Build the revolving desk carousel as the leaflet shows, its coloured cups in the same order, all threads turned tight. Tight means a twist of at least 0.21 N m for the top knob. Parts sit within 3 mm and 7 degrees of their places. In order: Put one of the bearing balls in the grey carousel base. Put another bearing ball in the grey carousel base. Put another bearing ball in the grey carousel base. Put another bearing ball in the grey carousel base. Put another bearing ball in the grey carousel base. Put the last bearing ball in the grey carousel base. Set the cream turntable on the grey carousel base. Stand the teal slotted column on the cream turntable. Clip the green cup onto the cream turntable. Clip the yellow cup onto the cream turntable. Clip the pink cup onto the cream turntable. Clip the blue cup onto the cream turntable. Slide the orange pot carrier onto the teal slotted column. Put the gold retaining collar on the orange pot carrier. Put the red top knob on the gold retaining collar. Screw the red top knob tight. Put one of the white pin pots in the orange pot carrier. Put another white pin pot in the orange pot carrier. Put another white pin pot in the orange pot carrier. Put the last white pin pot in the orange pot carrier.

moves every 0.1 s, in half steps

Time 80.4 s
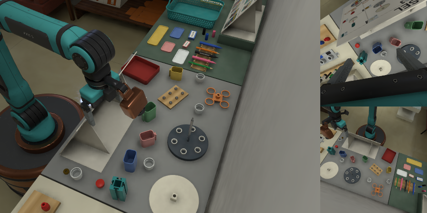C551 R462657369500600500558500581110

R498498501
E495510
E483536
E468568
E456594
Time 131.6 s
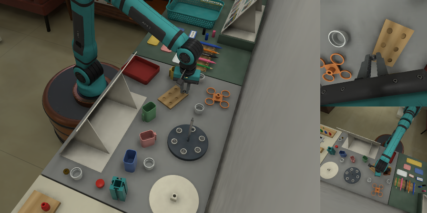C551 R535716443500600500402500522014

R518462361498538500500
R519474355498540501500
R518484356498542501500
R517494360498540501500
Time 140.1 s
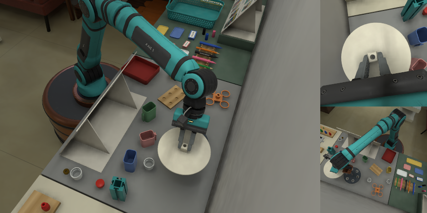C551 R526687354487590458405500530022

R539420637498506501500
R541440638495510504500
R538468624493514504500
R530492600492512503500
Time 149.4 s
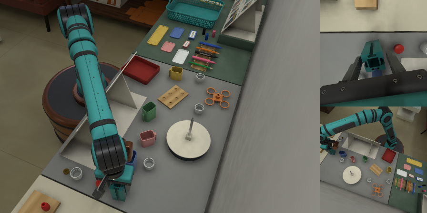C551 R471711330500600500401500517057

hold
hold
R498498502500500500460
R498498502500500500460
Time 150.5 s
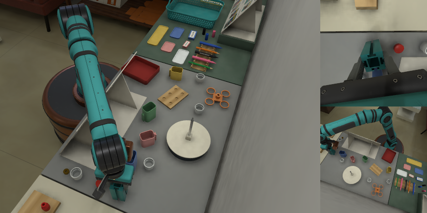C551 R471710330500600500401500517045

R525414524500502500500
R546400543500504500500
R572400562500508500500
R585404576500508500500
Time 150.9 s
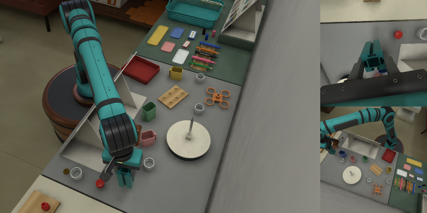C551 R480693338500600500402500520045

R596414585500510500500
R599418589500510500500
R602424589500510498500
R603424590500510498500
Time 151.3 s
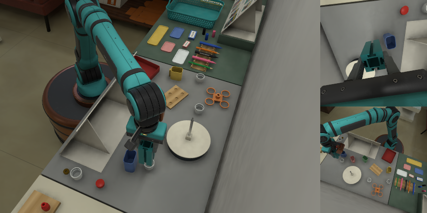C551 R497680353500600500403500526045

R603424591499510498500
R604428591502510499500
R605430592502510499500
R607432592500510500500
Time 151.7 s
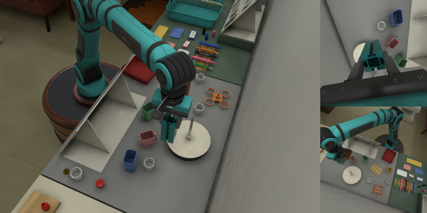C551 R515667368500600500405500532045

R604438592500510500500
R599446588499508498500
R583466574501508497500
R563488557
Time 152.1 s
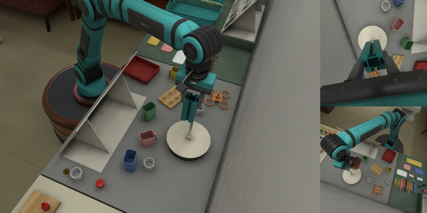C551 R532659383500600500407500537045

R537514535
R518530517500502500500
R505524507
hold
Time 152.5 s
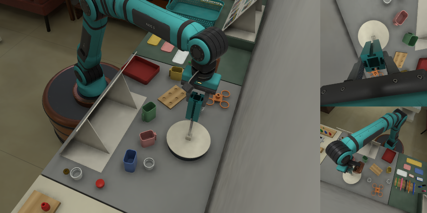C551 R536664386500600500408500538045

R499500503
hold
hold
R499512503
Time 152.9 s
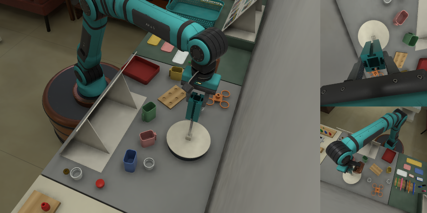C551 R536664386500600500408500538045

R499530503
R499552503
R499568503
R501580502
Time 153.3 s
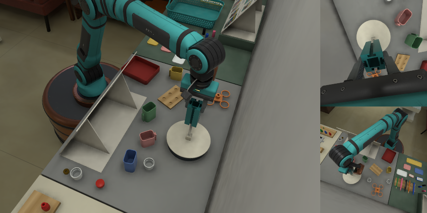C551 R536674386500600500408500538045

R501586502
R501586502
R499578503
R499564503
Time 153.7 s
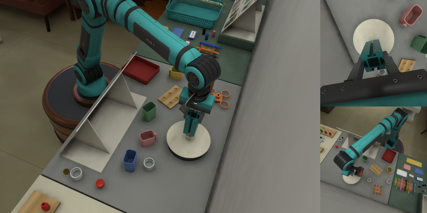C551 R536689386500600500408500538045

R499550503
R499538503
R499530503
R499528503
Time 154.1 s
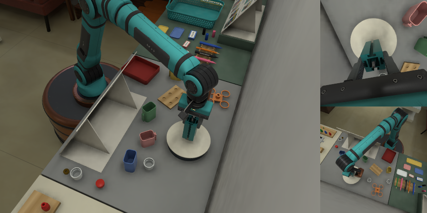C551 R536696386500600500408500538045

R499526503
R498524501
R499520503
hold
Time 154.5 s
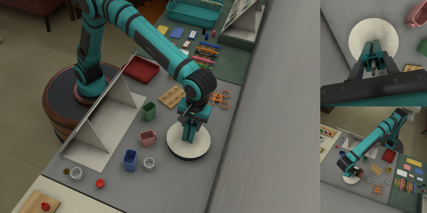C551 R536701386500600500408500538045

R501502502
hold
hold
hold
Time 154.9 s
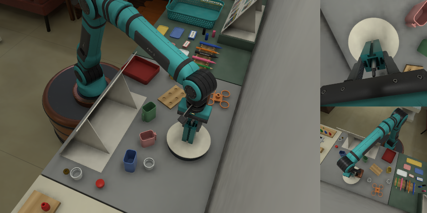C551 R536701386500600500408500538045

R499498503
R499498503500500500512
hold
hold
hold
